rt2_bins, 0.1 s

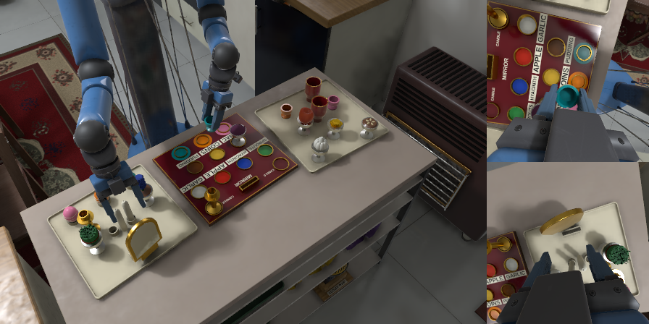R 568 -407 139, 34 -2 -94, -9 -100 -1, 70. L 424 -39 121, 0 -33 -94, -100 -1 0, 40. Base. Camera 1229 -521 1029, -51 38 -77, 62 78 -2

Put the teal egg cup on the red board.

0 122 111 128 127 127 131 65 123 112 121 128 128 117 159 128 128 128
